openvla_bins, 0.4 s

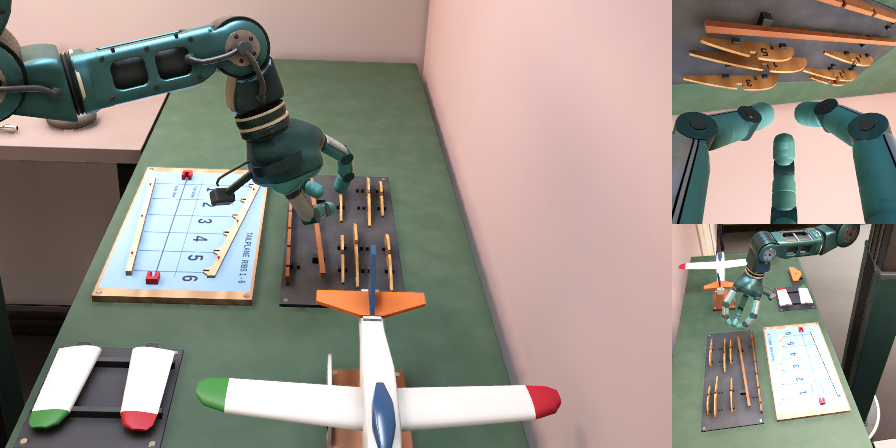R -12 -39 1070, 43 40 81, 2 -90 43, 21, tips 0 -18 152, 16 9 153, -16 9 152. Base. Camera 598, 4 -87 -49

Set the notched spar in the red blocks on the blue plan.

119 124 147 94 68 86 36 128 128 128 128 128 128 128 128 128 128 128 128
